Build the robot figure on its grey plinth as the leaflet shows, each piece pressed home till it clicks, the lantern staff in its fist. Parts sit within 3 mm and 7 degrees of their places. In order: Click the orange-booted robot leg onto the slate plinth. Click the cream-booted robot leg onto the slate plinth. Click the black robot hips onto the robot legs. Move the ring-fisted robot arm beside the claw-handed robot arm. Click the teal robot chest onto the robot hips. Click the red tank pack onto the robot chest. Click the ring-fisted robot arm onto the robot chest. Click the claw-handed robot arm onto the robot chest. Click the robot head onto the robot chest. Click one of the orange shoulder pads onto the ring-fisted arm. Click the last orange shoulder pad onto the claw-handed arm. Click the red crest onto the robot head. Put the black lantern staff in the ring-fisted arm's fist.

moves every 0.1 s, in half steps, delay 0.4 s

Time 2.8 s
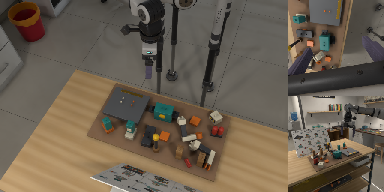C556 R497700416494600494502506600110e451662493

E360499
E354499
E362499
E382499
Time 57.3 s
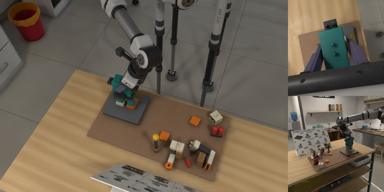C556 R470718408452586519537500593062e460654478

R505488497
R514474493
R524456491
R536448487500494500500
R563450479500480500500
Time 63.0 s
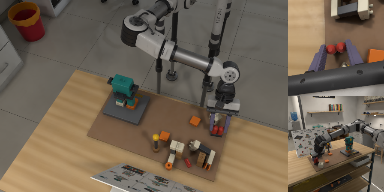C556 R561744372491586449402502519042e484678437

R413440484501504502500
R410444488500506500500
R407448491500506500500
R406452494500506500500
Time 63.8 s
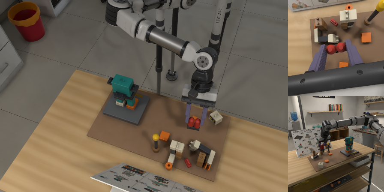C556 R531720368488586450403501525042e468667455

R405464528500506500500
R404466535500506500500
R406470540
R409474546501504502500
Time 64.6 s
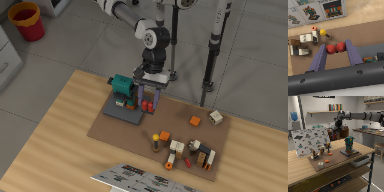C556 R493705377485586451405501531042e454664480

R439518553
R458530538503504501500
R478532519
R490524507
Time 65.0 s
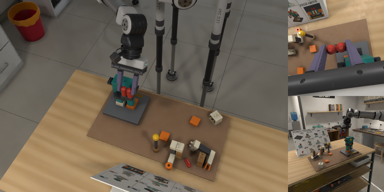C556 R473703392482586451406500535042e448666503

R498514501
hold
R502502499
hold
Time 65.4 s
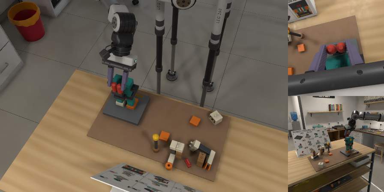C556 R467708397481586453407500536042e447669509

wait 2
R504502505497500499500
R508504507496500497500
R505506506
R501506502
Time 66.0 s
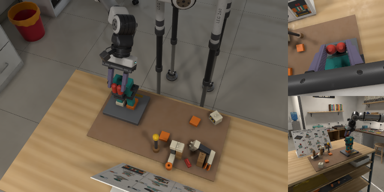C556 R467709397481586453407500536042e447670509

R500508500
R500512500
R500514500
R500514500
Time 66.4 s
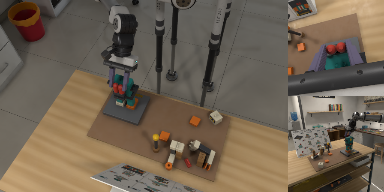C556 R468710398482586451407501536042e446671510

R500508500
hold
hold
hold
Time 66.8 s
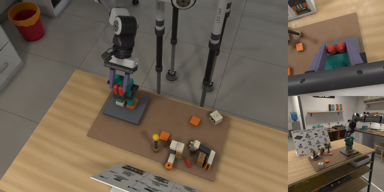C556 R468712398482586451407501536042e446672510

R500510500
R500514500502500499500
R500518500503500496500
R500520500
R500520500
hold
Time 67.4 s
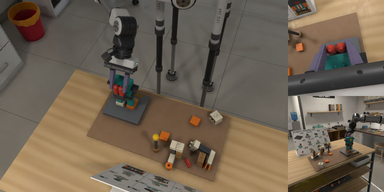C556 R468712398482585451407501536042e446672511

hold
R500514500504500498515
R500508500502500499500
R500504500
R500502500500500500500
R500496500
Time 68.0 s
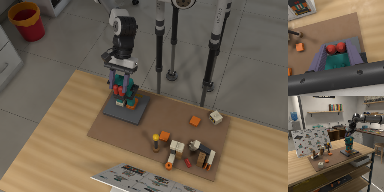C556 R468713398482585451407502536042e446673511

hold
hold
hold
R501488502
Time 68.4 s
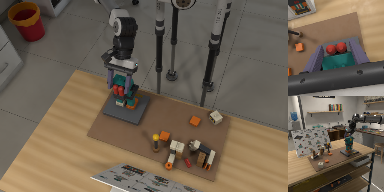C556 R468713398482585451407502536057e446673511

R504472505500498500500
R512458503500492500500
R525454492500482500500
R547466464502466499500
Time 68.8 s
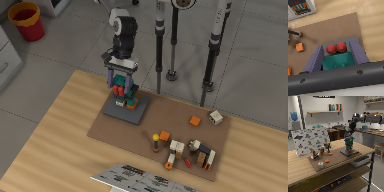C556 R468713398482585451407502536057e446672511

R564488439504454500500
R568504430504448500500
R565512436503446501494
R558516441502446499500
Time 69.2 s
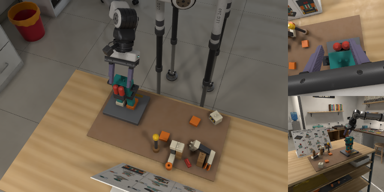C556 R472704397487585450404501528057e447670511

R556520445503446501500
R552522446503446501500
R553524448503446501500
R551526449501448502500
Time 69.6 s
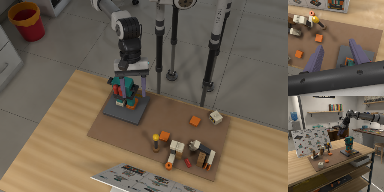C556 R486705384506587451401501490056e447673496

R551526449501446502494
R551530449501446502500
R551532449501446502500
R553538448502448504500
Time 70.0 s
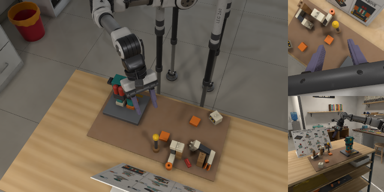C556 R498710371525588460414501449051e451681476

R556544449502448504500
R550546456501456502500
R541542465501466502500
R526534481498480501500
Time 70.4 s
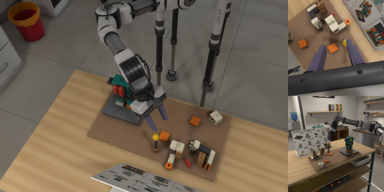C556 R509717360537589474441501420045e460686459

R517526490498490501500
R507516497
hold
R500502500
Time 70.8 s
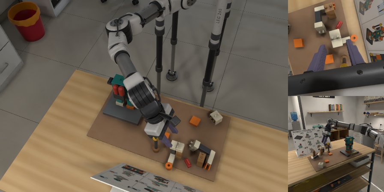C556 R518725353542590484463501407045e469691448

hold
hold
R508514498
R515528495
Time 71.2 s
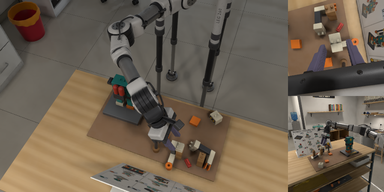C556 R519728352541590484464500407045e470692447

R519536493
R515534495
R512524497499500498500
R508514498
R504508498
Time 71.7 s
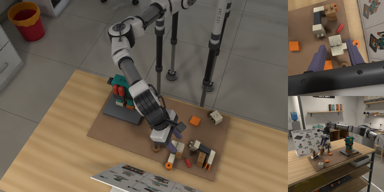C556 R521732352541590485464500407045e471694446

hold
hold
R500498500500500500460
R500498500500500500460
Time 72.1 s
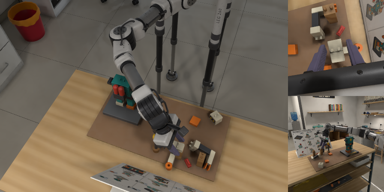C556 R523736351542589484464500407045e471696446

R500500500500500500460
hold
R500500500500500500460
hold
hold
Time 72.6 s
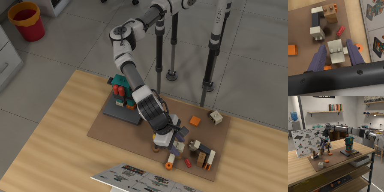C556 R523736351542589484464500407041e471696446

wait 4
R498486501
R497474504503504501500
R495468518508516503500
R498470534515528504500
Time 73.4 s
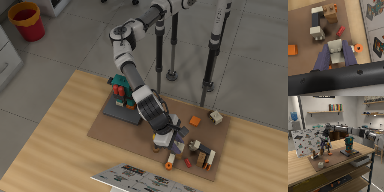C556 R523736351542589484464500407028e471696446

R504470549520538506500
R511472557525546506500
R514474558525552506500e483466521
R515478555524552509500
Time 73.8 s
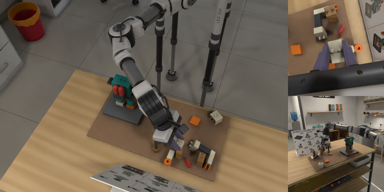C556 R523730355539591485454505411028e469692448

R513480551522552509500
R512482549521554508500
R511482550520554508500
R510482548518554509500
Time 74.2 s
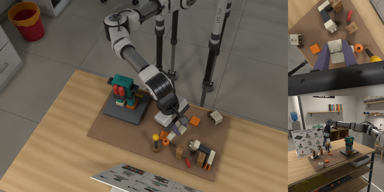C556 R525725365531594488429515431028e466686451

R506482546516554510500
R504482545516556510500
R502480546514556511500
R499480545513556514500
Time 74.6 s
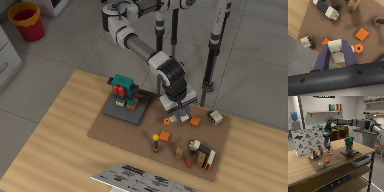C556 R528721377519598492406516470028e465675455

R495480545510554513500e503472512
R489480543510554513500e497486512
R482480542509556514500e497480517
R477480540507556514500e498482514
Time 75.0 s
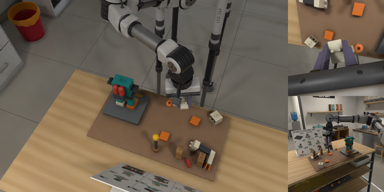C556 R528717386509600496401509512028e466665459

R471482536505556515500e495490513
R465482530503556516500e497482517
R458484524501556517500
R455484521501554517500
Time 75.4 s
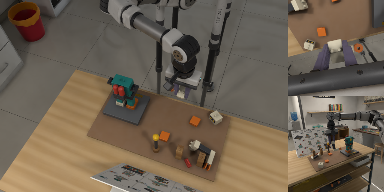C556 R525713395498600501413498550028e465661462

R450486517500554518500e494492516
R448486512497556517500e493500512
R446490508495554518500e497486517
R444490507494554520500e505470520
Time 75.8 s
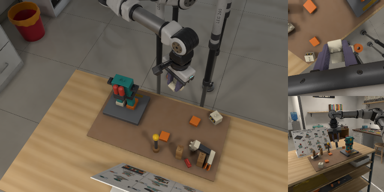C556 R516710401488599505441489580028e465656467

R440490504492554521500e507470519
R436492501492554521500e499492512
R433496499490552520500e490510507
R432502497490550520500e493506508
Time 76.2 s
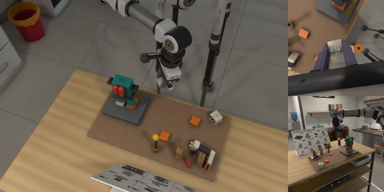C556 R505707403477597509479486597028e464653470

R439508498489542519500e497496508
R453514498492534515500
R471518499494520510500
R488518497496510506500
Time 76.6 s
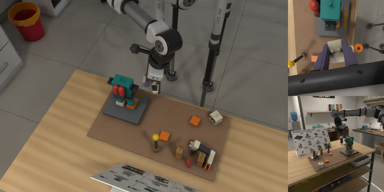C556 R491707403467594513518493598028e463653473

R497512499499504503500
R500506500
hold
hold
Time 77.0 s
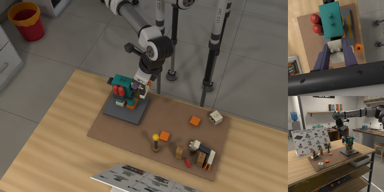C556 R484710402462591515535500594028e463652473

hold
R497506504
R494510507498500501500
R494508505
R498506501
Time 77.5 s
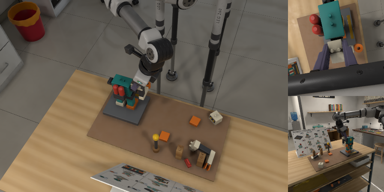C556 R484711402462591515536500593028e463653473

R500508500
R500512500
R500512500
R500512500
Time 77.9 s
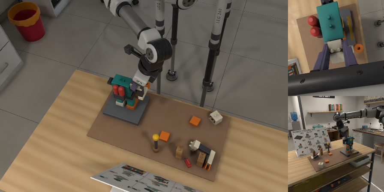C556 R483712403462591514536500593028e462653474

hold
R498506501
hold
hold
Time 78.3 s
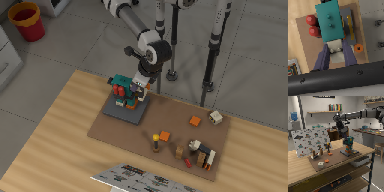C556 R483715403462591514536501593028e462654474

R496512502
R496518502
R495522503501500497500
R492524502
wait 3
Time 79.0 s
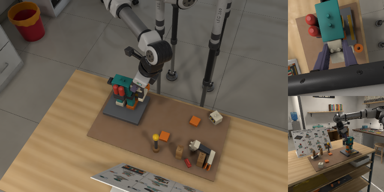C556 R483715403461591514536501593028e462654474

R495518503500500500515
R496512502
R498506501
R498502501
hold
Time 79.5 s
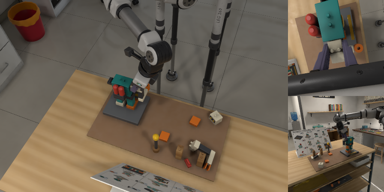C556 R483715403462591514536501593028e462654474

R500498500
hold
hold
hold
